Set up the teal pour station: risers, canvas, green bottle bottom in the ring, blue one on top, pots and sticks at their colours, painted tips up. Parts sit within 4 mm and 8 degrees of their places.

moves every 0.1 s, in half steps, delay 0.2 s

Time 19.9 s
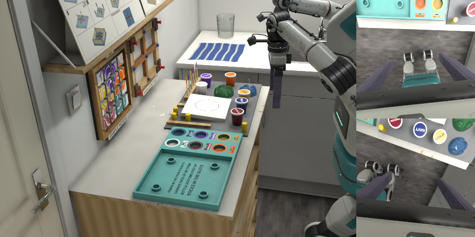C530 R597686680500600500512500599128e667642694 L575678585500600500512500599128e603630518

hold
R500496500 L500496500
R500484500e500484500 L500484500e500484500
R500468500e500468500 L500470500e500466500
R500456500e500458500 L500456500e500458500
R500448500e500454497 L500448500e500458503
R500450500e500454497 L500450500e500458503
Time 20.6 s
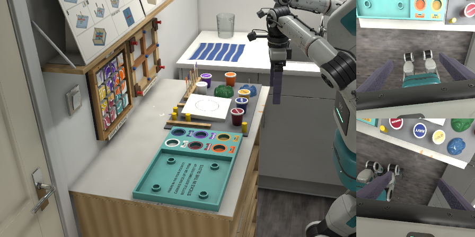C530 R597681680500600500512500599128e667639693 L575673585500600500512500599128e603626518

R500458500e500458500 L500458500e500458500
R500460500e500458500 L500458500e500458500
R500458500e500458500 L500458500e500458500
R500458500e500458500 L500460500e500458500
R500462500e500460500 L500462500e500458500
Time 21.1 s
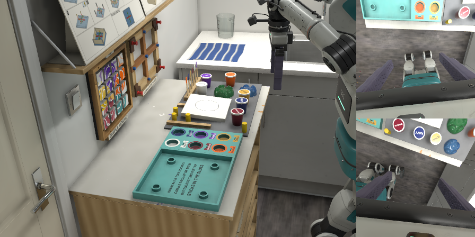C530 R597668680500600500512500599128e667627693 L575660585500600500512500599128e603615519

R500462500e500460500 L500462500e500460500
R500468500e500464503 L500468500e498462496
R500482500e501474506 L500482500e498470496
hold
hold
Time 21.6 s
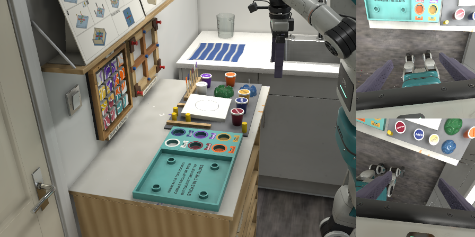C530 R597658680500600500512500599128e667616693 L575650585500600500512500599128e603604518

hold
hold
hold
B501500498
B504500490
B507500479
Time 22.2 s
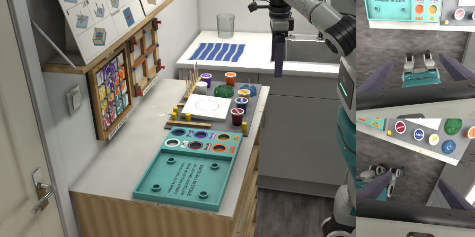C530 R597658680500600500512500599128e667615694 L575650585500600500512500599128e603602518

L499500502 B511500468
R502500501 B515499458
B519499449
B522499441
L499500502 B524499435
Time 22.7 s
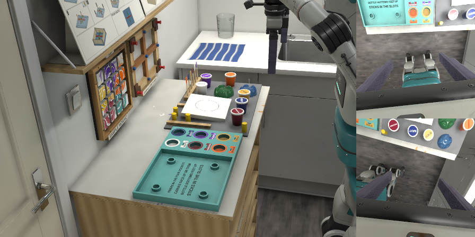C530 R603658686500600500521500598128e674615694 L572650594500600500521500598128e594602525

L500500503 B526498429
R502500501 B527498425
B528498423
R502500501 B528498422
B528498423
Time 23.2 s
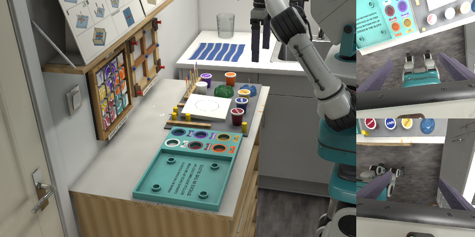C530 R621658702500600500545500589128e691615692 L567650621500600500545500589128e571602549

B527498425
B526498429
B524499434
B522499441
B519499449
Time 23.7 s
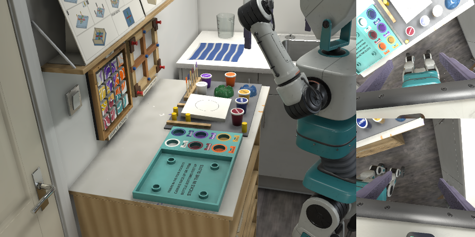C530 R645658714500600500569500573128e709615684 L570650652500600500569500573128e553602582

B515499458
R500500500 B511500467
R498500499 L500498497 B508500478
B504500489
R497498500 L497500498 B501500499
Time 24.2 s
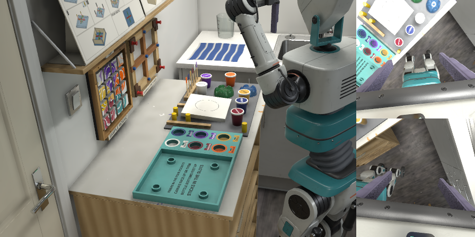C530 R661658718500600500580500560128e719615676 L576650670500600500580500560128e547602604

B500500508
B500500517
B500500524
R497500500 B500500532
B500500539
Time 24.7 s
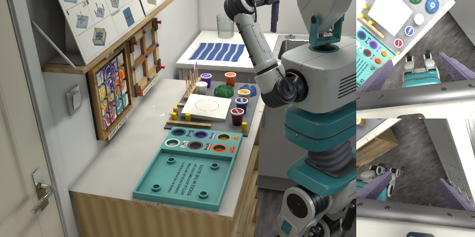C530 R660658719500600500581500559128e718614678 L576650671500600500581500559128e546602604

L498500499 B500500546
B500500552
B500500558
R498500499 B500500564
B500500569
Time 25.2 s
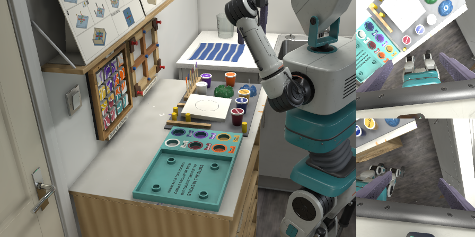C530 R640658722500600500570500571128e703614690 L564650661500600500570500571128e545602591

L498500499 B500500573
B500500576
R500500500 B500500578
B500500580
B500500582
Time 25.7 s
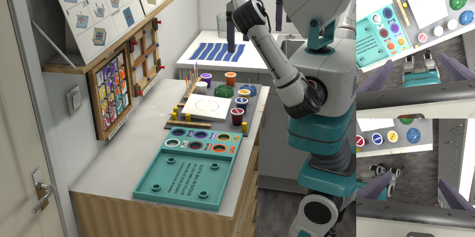C530 R610658721500600500551500586128e676614706 L551650644500600500551500586128e550602568

R498500499 B500500583
B500500582
R500500500 B500500581
B500500579
B500500576
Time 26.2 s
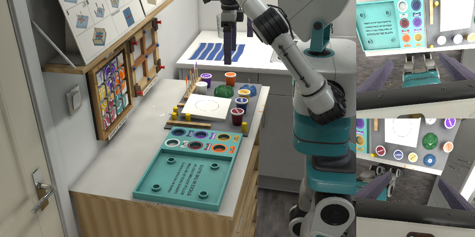C530 R569658706501600500520500598128e639614715 L539650614500600500520500598128e562602545

B500500572
B500500568
B500500563
B500500558
B500500552
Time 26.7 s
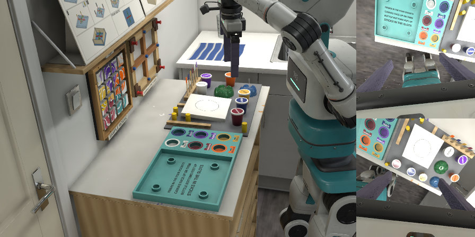C530 R540658684501600500491500600128e605614712 L538650587500600500491500600128e579602527

R502500501 B500500546
B500500539
L500500503 B500500531
B500500524
R500500503 B500500516
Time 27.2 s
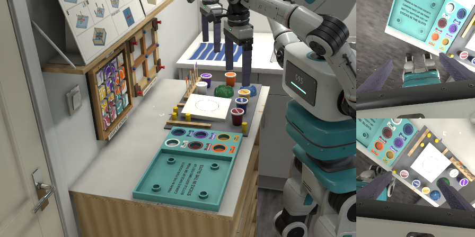C530 R525658666500600500472500596128e583614705 L541650570500600500472500596128e593602519

B500500508
hold
hold
hold
R500500500
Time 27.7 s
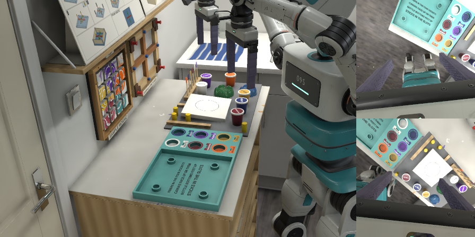C530 R521658660500600500467500594128e578614703 L542650565500600500467500594128e597602517

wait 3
R498500499
R496502495496504502500
R495504489493508503500
R493504485490510503500e507502505
R491504479487514505500e511500505
R490506473483518507500e514504508
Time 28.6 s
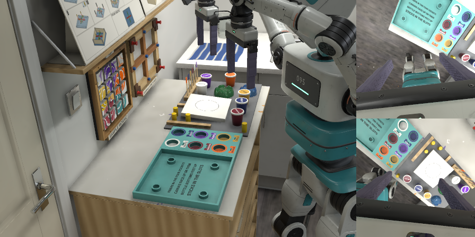C530 R521658659499600497470502595128e578615704 L542650565500600500467500594128e597602517

R485506470480522508500e513508509
R481502465475526507500e512508511
R480500459471528506500e515508513
R479498456467532506500e517512514
R477492452461536504500e518514515
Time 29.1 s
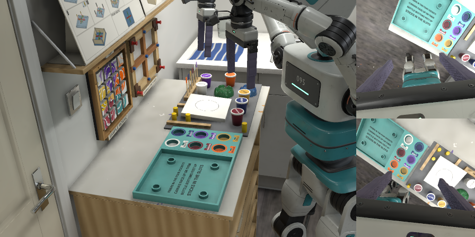C530 R517659653492598484485515598128e581616706 L542650565500600500467500594128e597602517

R472484449457538502500e520514517
R470478449454542499500e519516518
R468472448449544496500e521520519
R467462450443546494500e521522519
R463452455436548489500e522524521
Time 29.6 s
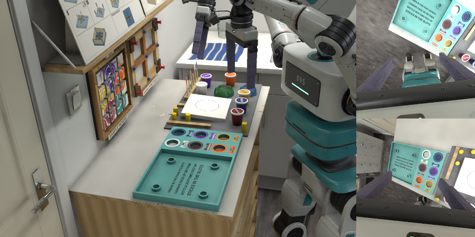C530 R510656638477585452520552583128e586619710 L542650565500600500467500594128e597602517

R462444464433548484500e521526519
R458438473429548479500
R455432483424548476500
R456428496418548474500
R456426511415546472500
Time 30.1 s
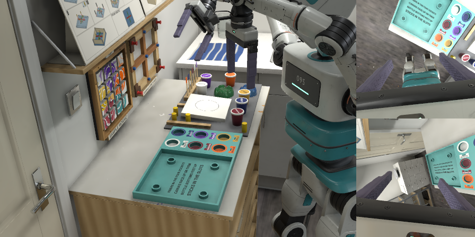C530 R500643627457551426555580523128e591626715 L542650565500600500467500594128e597602517

R453428528411544467500
R452436544408540464500
R453446560405538465500
R454458575402536463500
R458472588399534463500e506542516
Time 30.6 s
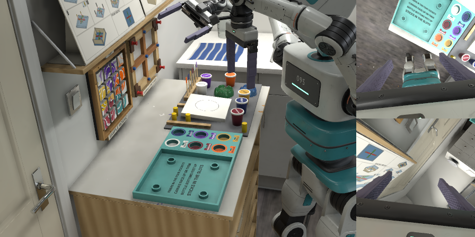C530 R487624632432504427567543440128e597634719 L542650565500600500467500594128e597602517

R462492596398532465500e502542514
R467510602398532467500e502538511
R472532605400530469500e500536510
R482552605401530470500e500534507
R492568602403532471500e495536507
